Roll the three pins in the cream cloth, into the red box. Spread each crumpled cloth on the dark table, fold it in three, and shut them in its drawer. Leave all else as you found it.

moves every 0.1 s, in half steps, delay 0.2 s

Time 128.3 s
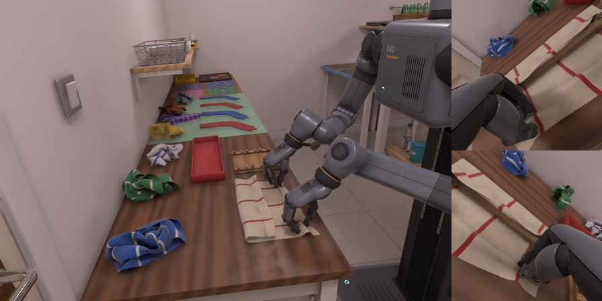C524 R534629465503600500400503493000t517541625i524553626m506551625r487547621e613598536 L540629413500600500600500507014t517470624i525438625m506441625r486438621e628584350

L494508498t500492499i499506500m500505500r500504500
L492508498t500491499i499506500m500506500r500504500
Lt501491499i499506500m500506500r500504500
Lt501491499i499507499r500504500
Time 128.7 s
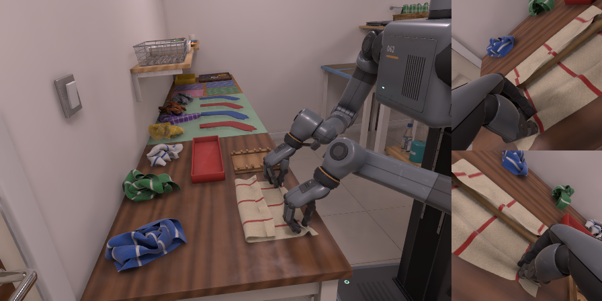C524 R534629465503600500400503493000t517541625i524553626m506552625r487547621e613598536 L539629413501600500600499507006t516468625i524444625m506447625r487443621e627584350

Lt501489497m500503499r501507500
Lt503478493i499513495m500506497
L500508498t504469487i498519492m500508495
Lt504470487m500509495
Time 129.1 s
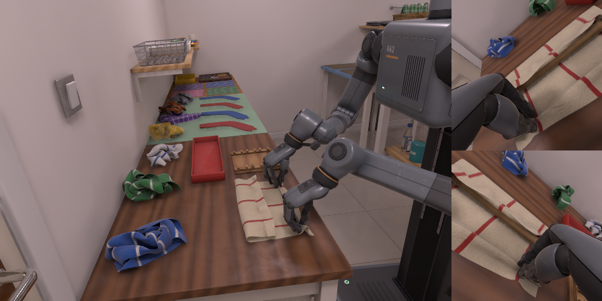C524 R534629465503600500400503493000t517541625i524553626m506551625r487547621e613598536 L538629413500600500600500507000t516466625i524446626m506452625r487448621e627584350

hold
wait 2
R500502500 L500500498
R500496500 L498494498500500498500
R498490500 L496490500500500498500
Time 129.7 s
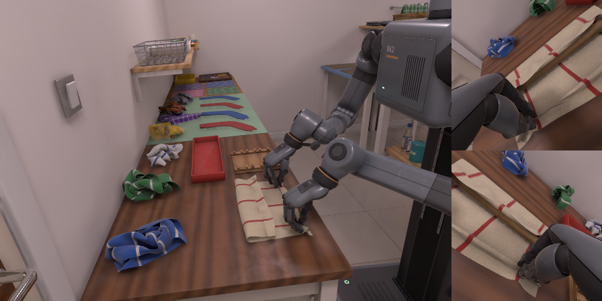C524 R534629465503600500400503493000t517541625i524553626m506552625r487547621e613598536 L538629413500600500600500507000t517462624i524448625m506452625r487453621e627584350

R496484500 L496484500500500498500
R496482500500500498500 L496482500500500496500
R496484500 L494484500
R494484500 L492484500498500496500
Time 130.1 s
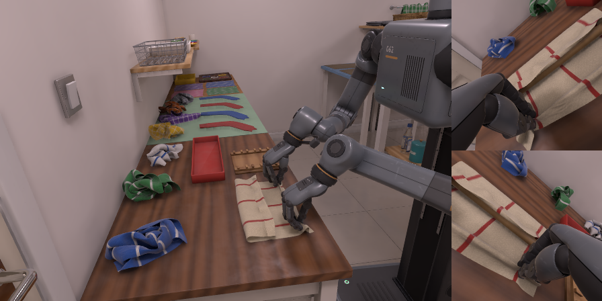C524 R533626465504600500400504493000t516541625i524553626m506551625r487547621e612598536 L538627413502600500600498507000t517461624i524448625m506452625r487453621e626584350

R494484500500500498500 L494484500
R494484500 L494482500500500496500
R492484500500500498500 L492482500500500496500
R490482500500500496500 L488482499500500494500
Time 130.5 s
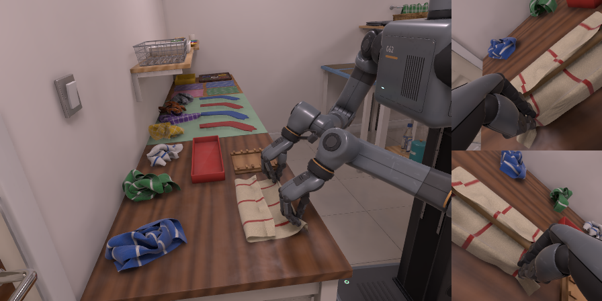C524 R533623465505600501400505493000t516541625i524553626m506551625r487547621e610598535 L537624413504600500600496507000t517461624i524448625m506452625r487453621e623584350

R488482499500500494500 L486484499500500494500
R484484497500500494500 L484484499500500494500
R482484499500500494500 L482484497500500494500
R480486499500500492500 L480484497500500494500
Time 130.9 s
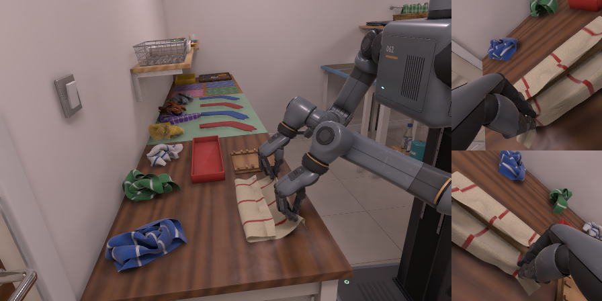C524 R531620465508600501401508492000t516541625i524553626m506552625r487547621e607598533 L534620413508600500599492507000t517461624i524448625m506452625r487453621e619583351

R480486499502500492500 L480486499500500492500
R478488499502502492500 L480488499500500492500
R478490499500502492500 L478490497500500492500
R478490499500500492500 L478492497500500492500
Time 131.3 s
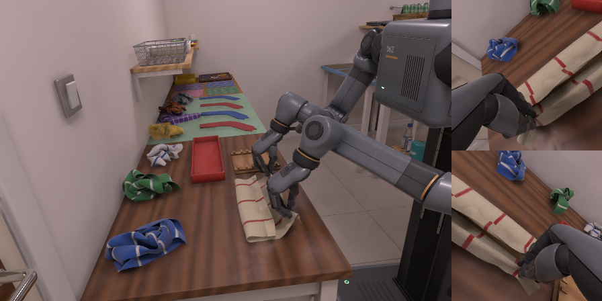C524 R526616464514599502401514493000t516541625i524553626m506552625r487547621e601597530 L530616413514599501599486507000t517461624i524448625m506452625r487453621e613583352

R476492499500500492500 L476492499500500492500
R474492499500500492500 L476492499500500492500
R474494499500500492500 L474494497500500492500
R476496499500500492500 L474494497500500492500
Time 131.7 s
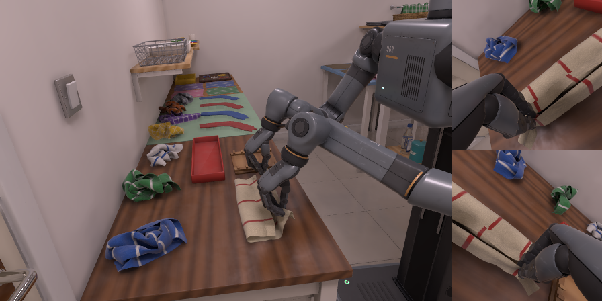C524 R521614464520598502402520493000t516542625i524553626m506552625r487547621e595595526 L525614412520598501598480507000t516461624i524448625m506452625r487453621e607582354

R476496499500500492500 L476496499500500492500
R476500499500500492500 L476500499500500492500
R476502499500500492500 L476502497500500492500e474488507
R476504499500500492500 L476504497500500492500
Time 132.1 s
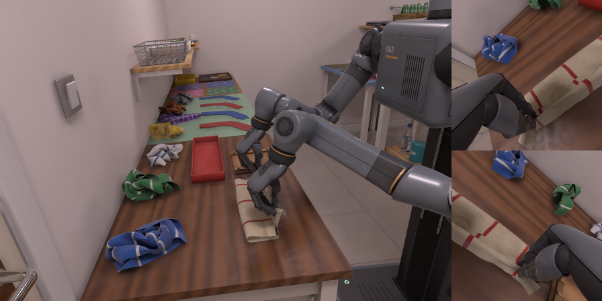C524 R516613464526596502404526493000t516542625i524553626m506552625r487547621e590593523 L520613412526596501596474507000t516461624i524448625m506452625r487453621e601581356

R476506497500500490500 L476506497500500492500
R478508499500500492500 L478508499500500490500
R478508499500500492500 L478508499500500490500
R478510499500500492500 L478510499500500492500
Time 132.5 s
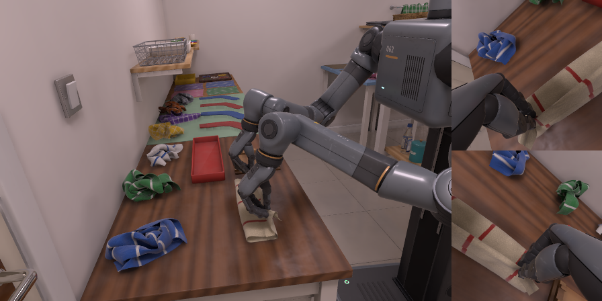C524 R511614463533594502406533493000t516542625i524553626m506552625r487547621e585590520 L515614411533595502594467507000t516461624i524448625m506452625r487453621e595579359

R478510499500500492500 L478510497500500492500
R480510499502500492500 L480508497500500492500
R482508499500500492500 L482508497500500494500
R482508499500500494500 L482508499500500494500
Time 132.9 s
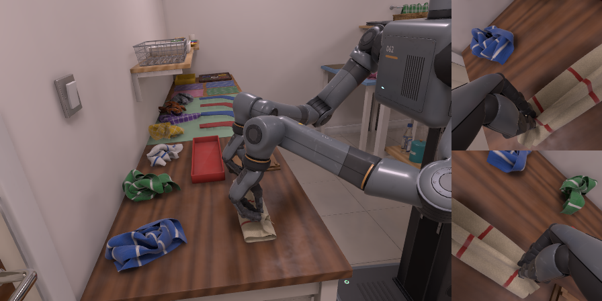C524 R507616463539592503408539493000t516542625i524553626m506552625r487547621e580587517 L510616411539592502592461507000t516461624i524448625m506452625r487453621e590577362

R482508499500500494500 L482508499500500492500
R482508499500500494500 L482508499500500494500
R484508499500500492500 L484508497500500494500
R486508499500500494500e480482497 L484508497500500494500
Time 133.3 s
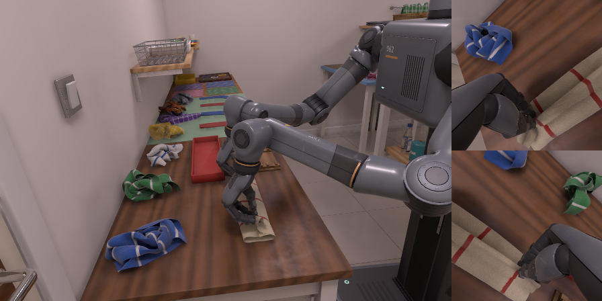C524 R503618463544590503411544493000t516542625i524553626m506552625r487547621e576584514 L507618411545589503589455507000t516461624i524448625m506452625r487453621e586576365

R486508499500500494500e480480503 L486508499502500494500
R486508501500500494500e480480501 L488506499500500494500
R488506499500500496500e484482499 L488506497500500496500
Rt504530487 L492504498500500498500
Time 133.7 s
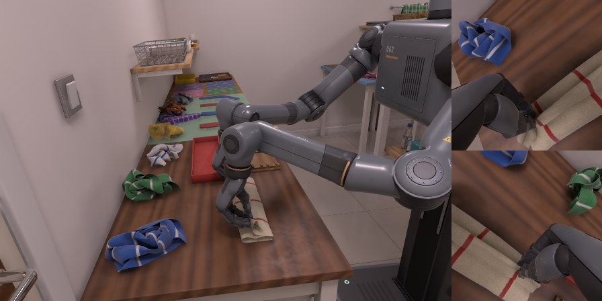C524 R500620463549587504413549494000t516542624i524553626m506552625r487547621e572580513 L504620411549587503587451506000t516461624i524448625m506452625r487453621e582574368

hold
R502500500500500500500
L502500500
hold
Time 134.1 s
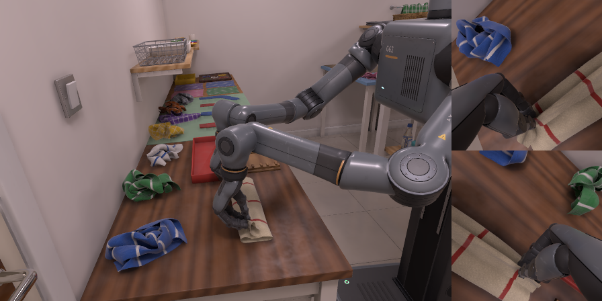C524 R499620462550587504414550494000t516542625i524554626m506552625r487547621e570578513 L502620411550586503586450506000t516461624i524448625m506452625r487453621e581573370

R498500500 L500500500
R496500500 L496500500
R494500502 L494500500
R492502502 L492500500500500502500
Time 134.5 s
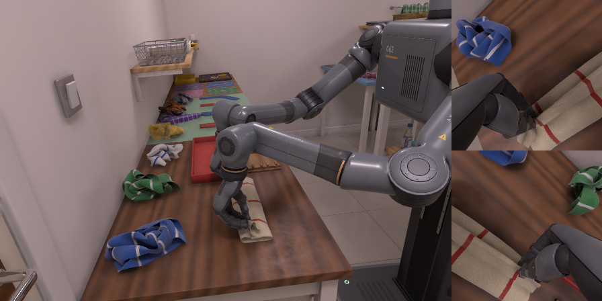C524 R498620462550586504414550494000t516542625i524554626m506552625r487547621e570578513 L502621411550586503586450506000t516461624i524448625m506452625r487453621e581574370

R490502500500500502500 L490502500
R490500500 L490502500
R490500500500500502500 L490502500500500502500
R490502500500500504500 L490502500
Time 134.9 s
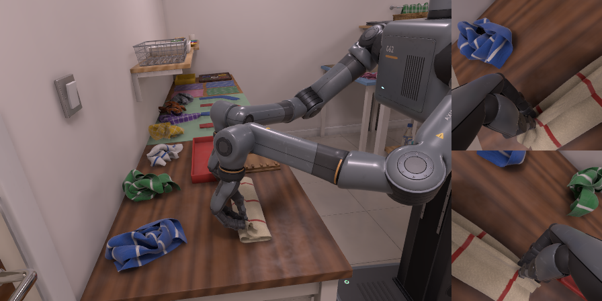C524 R496621462549587504413550494000t516542625i524554626m506552625r487547621e569577512 L500621411549587503587450506000t516461624i524448625m506452625r487453621e580573370

R490504500 L490502500500498504500
R490504500 L490502500
R490502500500500502500 L490504500500500502500
R490502500500500504500 L490504500500500504500
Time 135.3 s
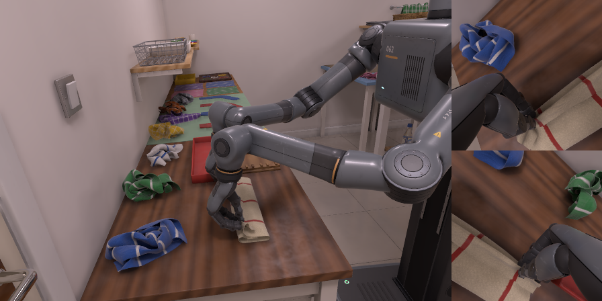C524 R494621462548588504413548494000t516542625i524554626m506552625r487547621e569576511 L498621411548588503588452507000t516461624i524448625m506452625r487453621e579573371

R490504500 L490504500
R490504500500500504500 L490504500500500504500
R490506500 L490504500
R492506502500500504500 L492506500500500504500
